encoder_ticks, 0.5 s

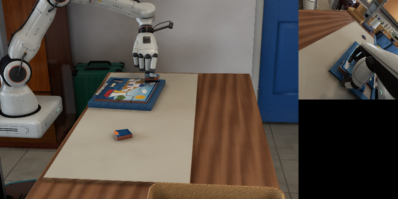R joints -34 28 84 -66 104 92, 610 203 60, 0 0 -100, 12 -99 0, 27, tips 22 31 155, 24 95 156, 9 64 89, -14 60 80, -31 59 72. Torso joints 385. Base. Camera 861 -1649 697, -13 92 -37, 99 13 -3
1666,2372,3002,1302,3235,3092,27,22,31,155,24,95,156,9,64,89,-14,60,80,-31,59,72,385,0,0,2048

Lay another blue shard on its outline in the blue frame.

1659,2372,3011,1297,3223,3124,12,24,47,150,26,81,151,9,64,89,-14,61,79,-30,59,73,385,0,0,2048
